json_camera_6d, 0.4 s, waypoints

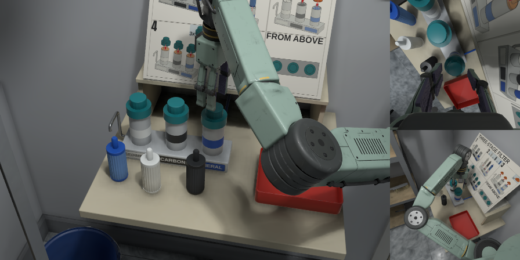R 44 -81 1007, -2 76 65, 58 -52 63, 55. Base. Camera 791, 1 -76 -65
{"arm": {"position": [0.044, -0.081, 1.007], "rotation": [-0.818, -0.384, 0.429, 0.575, -0.524, 0.628], "gripper": 0.055}, "base": [0.000, 0.000, 0.000]}

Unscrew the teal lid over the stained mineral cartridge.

{"arm": {"position": [0.046, -0.067, 1.016], "rotation": [-0.819, -0.384, 0.427, 0.574, -0.525, 0.629], "gripper": 0.055}, "base": [-0.001, 0.000, 0.000]}
